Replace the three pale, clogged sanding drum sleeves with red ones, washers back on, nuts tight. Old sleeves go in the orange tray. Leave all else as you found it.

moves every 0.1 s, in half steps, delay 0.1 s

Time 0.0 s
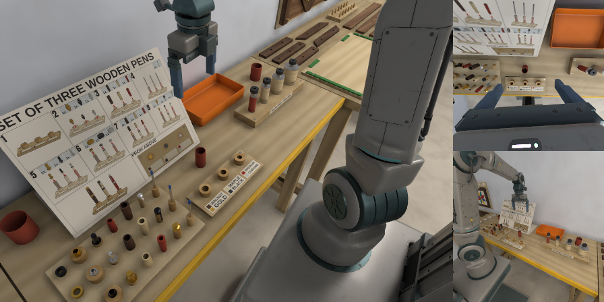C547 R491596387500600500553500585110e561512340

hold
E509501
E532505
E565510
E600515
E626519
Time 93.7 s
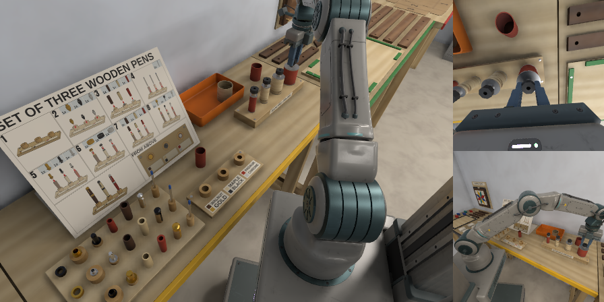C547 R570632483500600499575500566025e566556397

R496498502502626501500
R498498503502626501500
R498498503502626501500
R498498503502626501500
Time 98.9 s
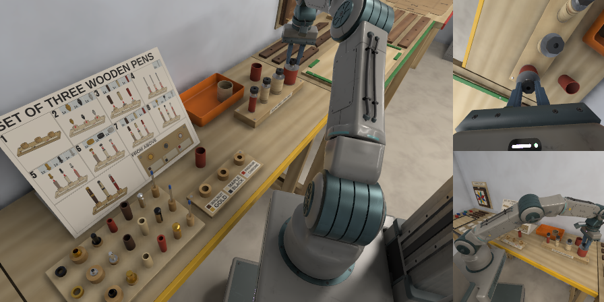C547 R570633483500600500400500506025e578559397

hold
hold
R498500499500550500500
R498500499500600500500
R498500499502624501500
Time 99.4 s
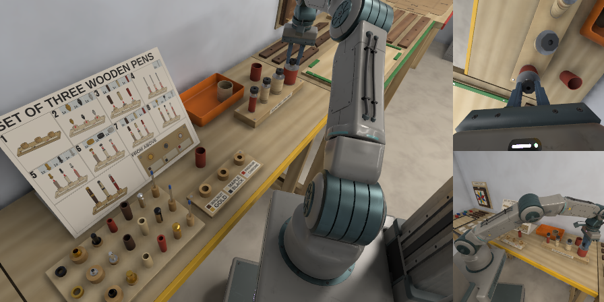C547 R570633483500600500404500528025e577559397

R498498499502626501500
R496498500502626501500
R496498500502626501500
R496498500502626501500
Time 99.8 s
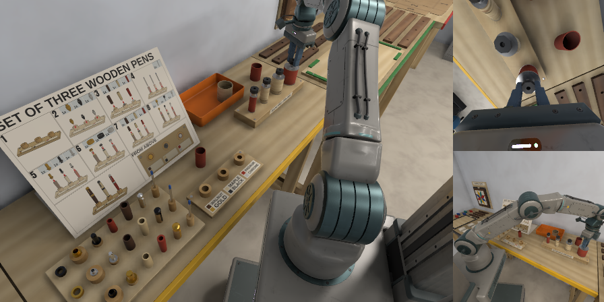C547 R570633483500600500462500592025e573557396

R496498500502626501500
R496498502502626501500
R496498502502626501500
R496498502502626501500
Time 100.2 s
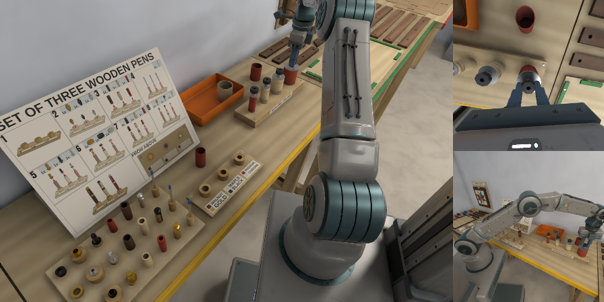C547 R570633483500600499548500587025e568556397

R496498502502628501500
R495498504502628501500
R495498504502626501500
R497498505502626501500
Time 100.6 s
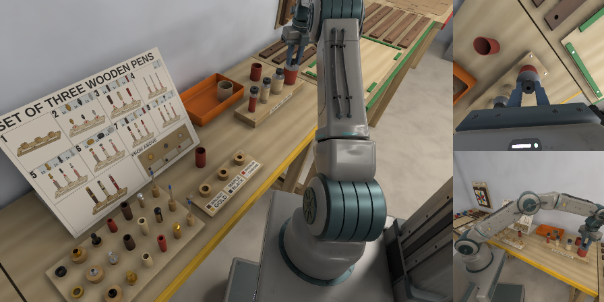C547 R570633483500600499599500516025e563557397

R500498504502626501500
R500498504503626499500
R500498504503626499500
R500498504503626499500
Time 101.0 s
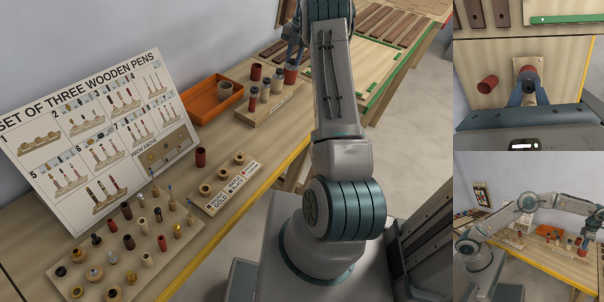C547 R570633483500600499575499433025e559557397

R500498504502626501500
R500498504502626501500
R499498502503628499500
R499498502503628499500
